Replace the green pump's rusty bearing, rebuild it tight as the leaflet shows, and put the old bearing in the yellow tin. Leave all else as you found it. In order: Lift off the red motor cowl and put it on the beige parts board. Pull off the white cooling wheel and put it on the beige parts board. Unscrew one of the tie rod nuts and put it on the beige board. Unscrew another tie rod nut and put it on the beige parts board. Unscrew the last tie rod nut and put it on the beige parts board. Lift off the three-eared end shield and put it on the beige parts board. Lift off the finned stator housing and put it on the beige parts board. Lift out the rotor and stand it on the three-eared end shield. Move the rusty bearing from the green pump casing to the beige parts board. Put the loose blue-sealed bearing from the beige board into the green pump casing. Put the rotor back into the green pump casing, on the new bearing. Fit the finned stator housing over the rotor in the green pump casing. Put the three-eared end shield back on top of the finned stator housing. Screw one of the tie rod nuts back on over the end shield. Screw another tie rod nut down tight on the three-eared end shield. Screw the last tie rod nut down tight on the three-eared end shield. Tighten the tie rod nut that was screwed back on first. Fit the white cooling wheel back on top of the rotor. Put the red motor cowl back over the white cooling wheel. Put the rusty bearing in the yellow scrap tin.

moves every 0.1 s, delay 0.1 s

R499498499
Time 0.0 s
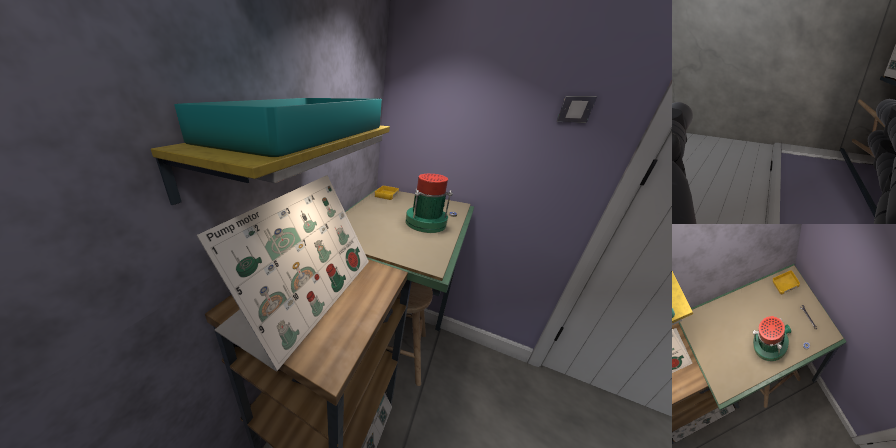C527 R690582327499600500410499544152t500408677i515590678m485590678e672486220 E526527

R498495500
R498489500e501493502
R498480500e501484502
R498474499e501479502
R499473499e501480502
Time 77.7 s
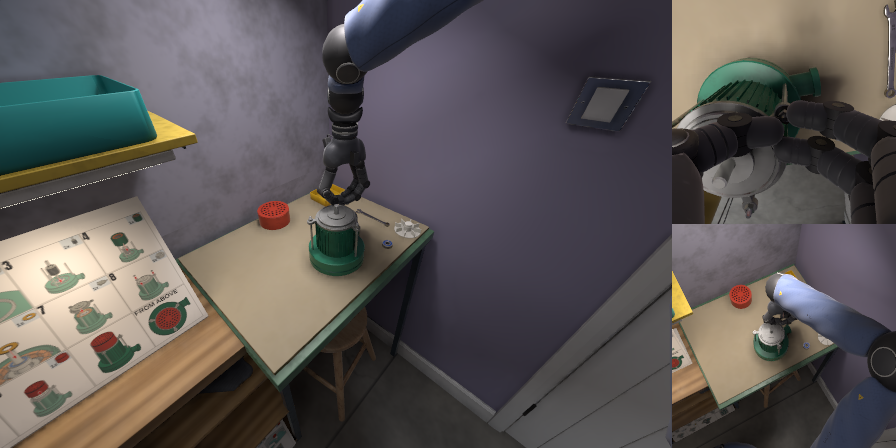C537 R505591402500600500580500560000t500488659i515511661m485503658e580453334 E492536

R501498501500464500500e493496497
R500496500501482500500e503502503
R500496500e506505505
Ri500493497m500501500e503504504
Rm500500499
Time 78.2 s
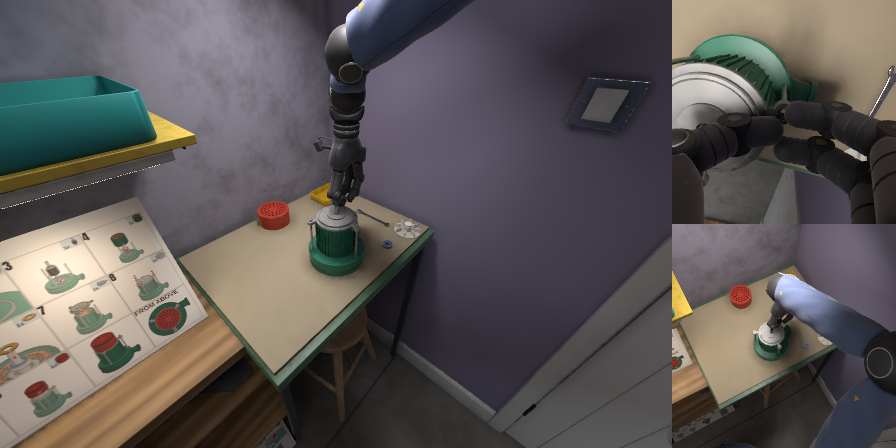C537 R506591402500600500548500588000t500488660i515510660m485503658e577451332 E492536

Rt500508494
hold
R499497499
Re504506505
R498496498e508508507
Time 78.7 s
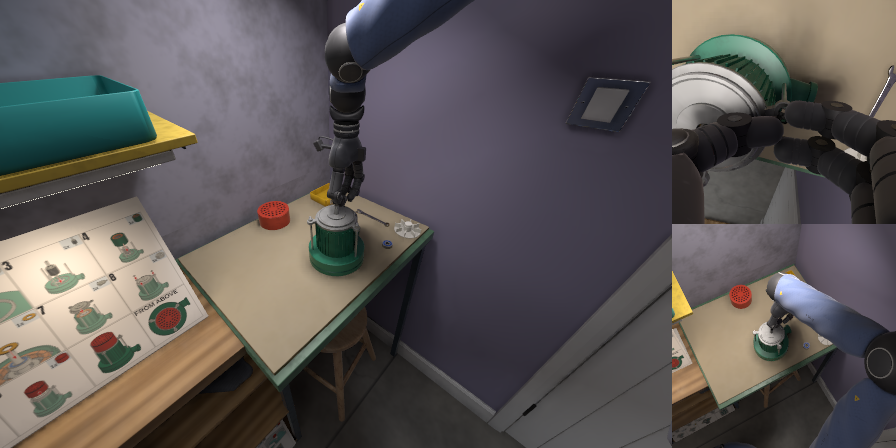C537 R506590402500600500548500588000t500488660i515510660m485503657e578451332 E492536

R498495499500500500500e508509508
R499494499e507508507
R499494499e507508506
R499495498e507508507
R499494498t500509494i500496500m500498500e507508506
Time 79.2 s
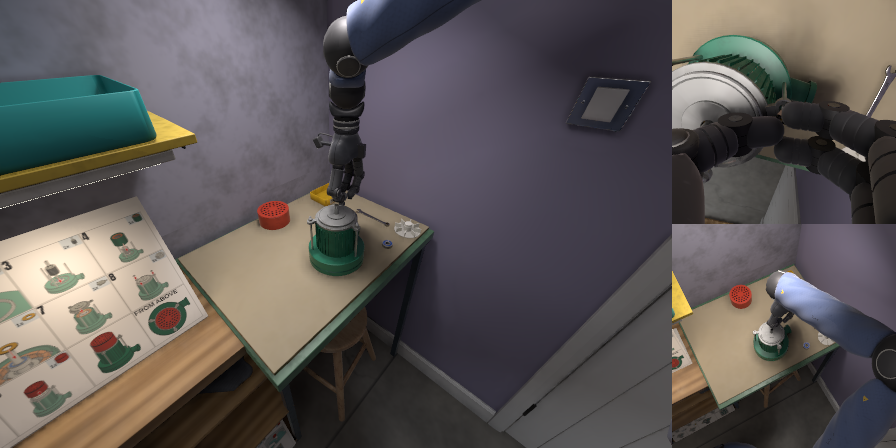C537 R506588402500600500548500588000t500488659i515508658m485503657e582454334 E492536

R499494499e505506505
hold
hold
hold
R499494499e502503503
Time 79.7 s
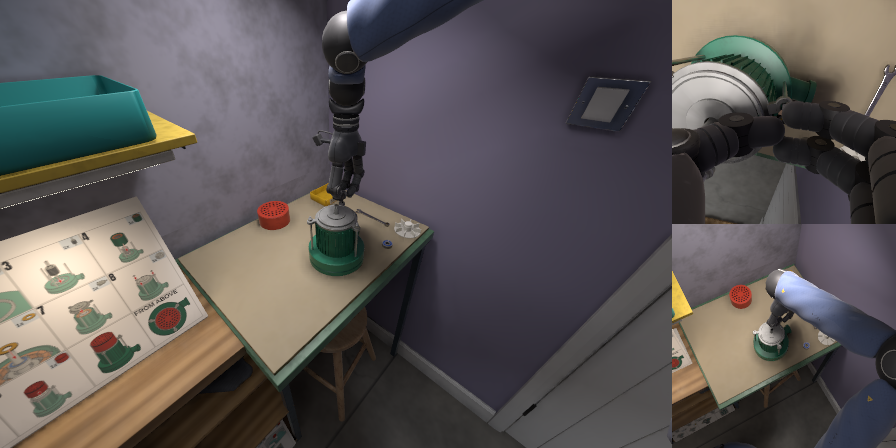C537 R506587402500600500548500588000t500489660i515508659m485502658e584455335 E492536

R498490500500502500500e506507506
R491492506500514500500e508523520
R482499514500528500500t500509493i500497501e501533531
R472511524500539499500e483534536
R464519530500545499500e468533536
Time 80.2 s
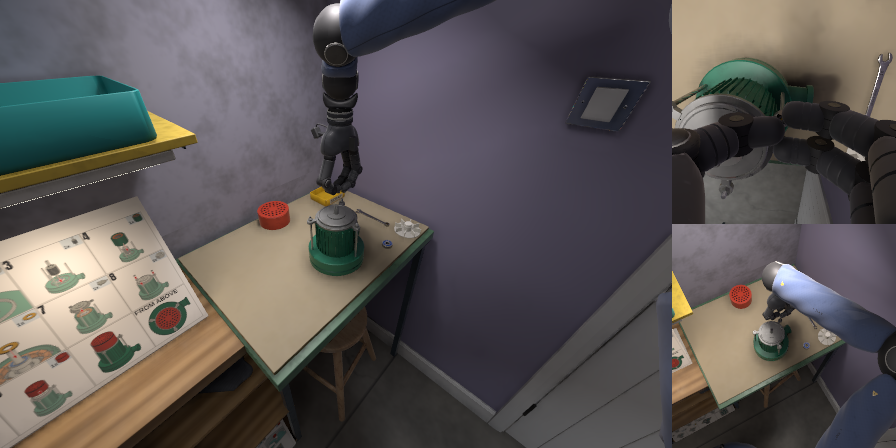C537 R501585407499600500571501571000t500489660i515508659m485502658e586463342 E492536

R460526531500548500500e464536536
R463529530501549500500
R469534526501550500500
R475540520502550500500
R484548512502549500500
